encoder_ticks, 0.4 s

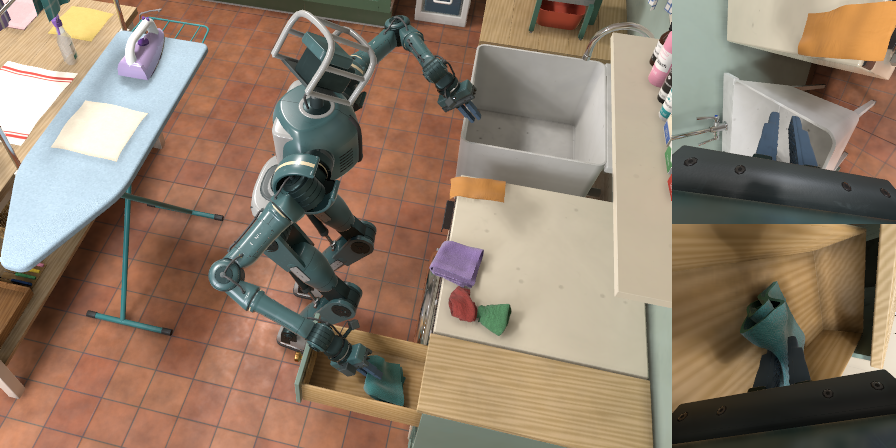R joints 126 133 -139 106 -103 30 -111, 332 -557 768, 76 -4 -65, 65 -3 76, 11. L joints 94 69 -78 131 64 -78 -29, 475 252 1030, 70 -3 -72, -72 2 -70, 14. Torso joints 328. Base. Camera 399 -1351 2458, -14 60 -79, 97 23 0
3476,3560,471,3257,877,2395,785,11,3120,2832,1161,3534,2771,1157,1719,14,328,0,0,2048

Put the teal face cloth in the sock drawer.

3480,3561,455,3248,856,2385,804,6,3120,2832,1161,3534,2771,1157,1719,14,328,0,0,2048
